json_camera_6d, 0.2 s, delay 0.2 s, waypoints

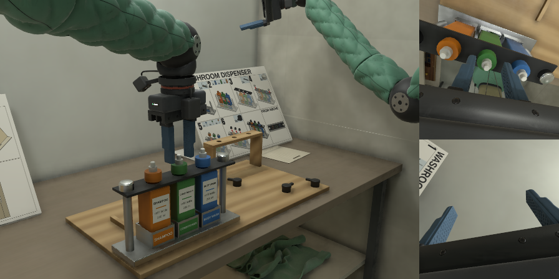R 99 -407 1332, -96 27 -2, -19 -73 -66, 110. L -59 28 832, 1 96 27, 67 -21 72, 42. Base. Camera 444, 0 -96 -28
{"right": {"position": [0.099, -0.407, 1.332], "rotation": [0.191, 0.630, -0.753, -0.189, -0.729, -0.658], "gripper": 0.110}, "left": {"position": [-0.059, 0.028, 0.832], "rotation": [-0.745, -0.176, 0.644, 0.667, -0.207, 0.715], "gripper": 0.042}, "base": [0.000, 0.000, 0.000]}

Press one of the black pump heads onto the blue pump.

{"right": {"position": [0.100, -0.407, 1.332], "rotation": [0.191, 0.630, -0.752, -0.186, -0.729, -0.658], "gripper": 0.110}, "left": {"position": [-0.043, -0.003, 0.856], "rotation": [-0.743, -0.175, 0.646, 0.669, -0.207, 0.714], "gripper": 0.041}, "base": [0.000, 0.000, -0.001]}
